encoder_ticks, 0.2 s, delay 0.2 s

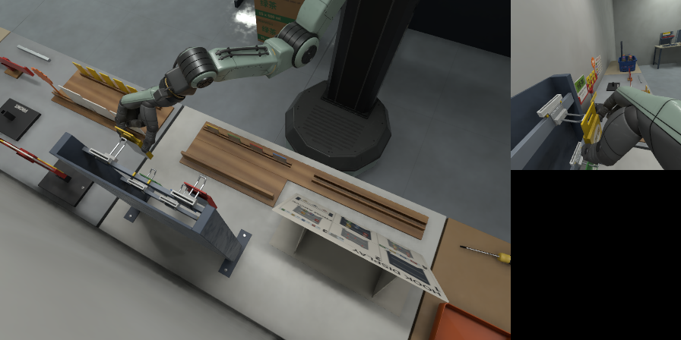R joints 18 41 82 -24 -71 82, 836 -302 320, 71 2 -71, 4 -100 2, 34, tips 20 19 149, 19 91 150, 8 54 76, -14 51 67. Torso joints 608. Base. Camera 972 217 997, -30 -28 -91, -53 85 -8
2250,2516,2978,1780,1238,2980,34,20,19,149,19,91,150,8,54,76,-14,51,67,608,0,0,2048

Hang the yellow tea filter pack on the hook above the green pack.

2239,2549,2901,1764,1274,3009,19,21,30,148,21,80,149,8,54,76,-14,52,67,608,0,0,2048
